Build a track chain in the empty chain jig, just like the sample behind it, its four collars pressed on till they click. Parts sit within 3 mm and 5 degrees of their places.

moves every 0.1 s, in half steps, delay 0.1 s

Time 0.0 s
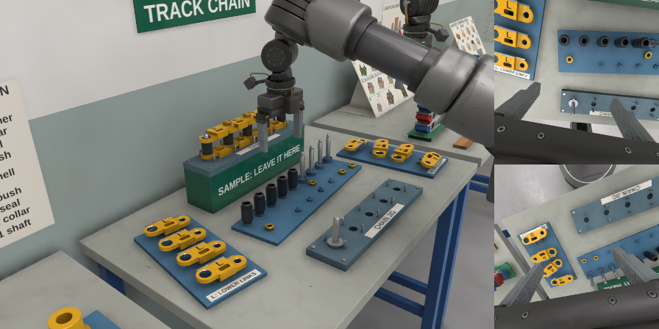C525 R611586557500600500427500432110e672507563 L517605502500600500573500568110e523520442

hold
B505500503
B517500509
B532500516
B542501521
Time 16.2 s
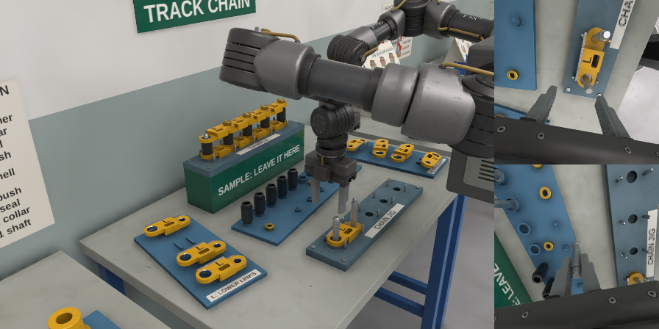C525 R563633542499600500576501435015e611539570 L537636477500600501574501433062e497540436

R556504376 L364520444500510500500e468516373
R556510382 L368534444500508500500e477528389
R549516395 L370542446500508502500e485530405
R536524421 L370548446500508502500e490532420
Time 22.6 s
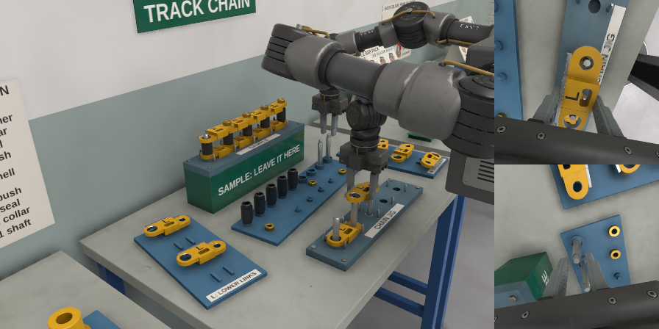C525 R563641603500600500576500435028e616548576 L568642501501600500576499435050e521544475

R502542500e494538502 L502542498
R500524500 L500552500
R500510500500500502472 L500556500
R500504498 L500554498
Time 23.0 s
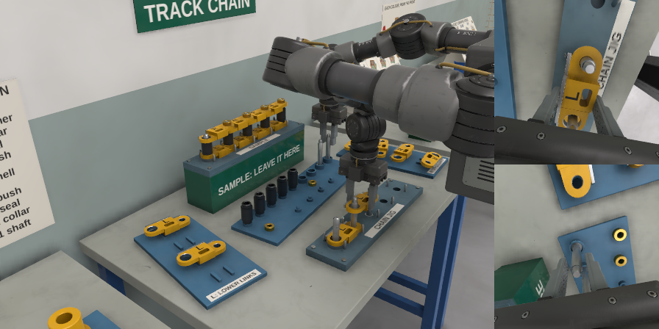C525 R563648603500600500576500435028e615556576 L568653501501600499576499435050e521554476

L502542498
L502532500e506520506
L502526500
L500516500
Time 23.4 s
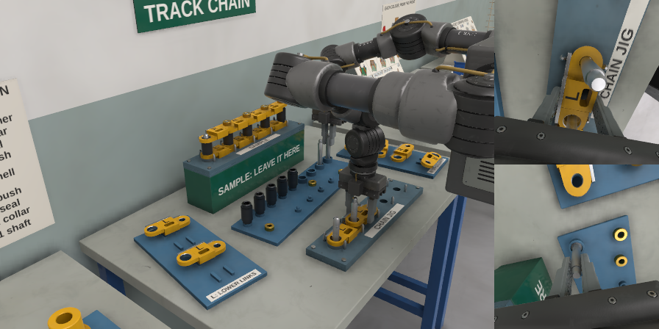C525 R563648603500600500576500435015e616556576 L568661501500600499576499435050e522559477

R500496500 L500508500500500500512
R500482500
R500464498
R500448498
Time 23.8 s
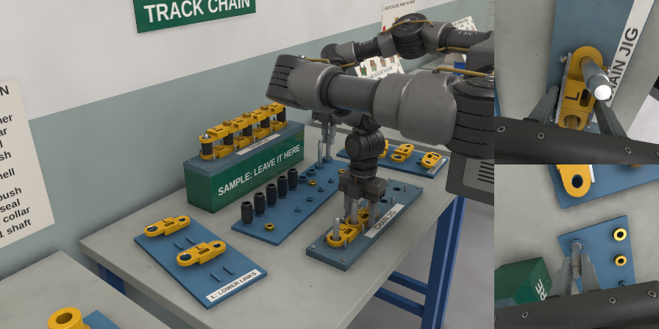C525 R563646603499600500576501435015e616554577 L568662501500600499576499435062e522560477

R504442490 L500498498
R515450462 L500486498
R528460429 L500466498
R541472393e559462534 L498430500
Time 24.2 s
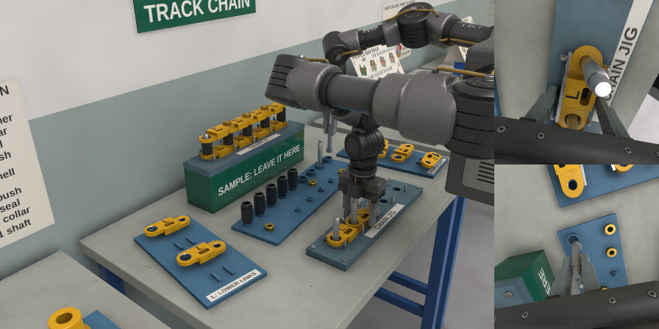C525 R566637597499600501576501435015e622547580 L568660501500600499576499435062e522558477

R548478373e551472528 L492402498
R550482361e537472517 L474382491
R552488358e520468505 L453382483500502500500
R552492360e508470498 L421400474500504500500
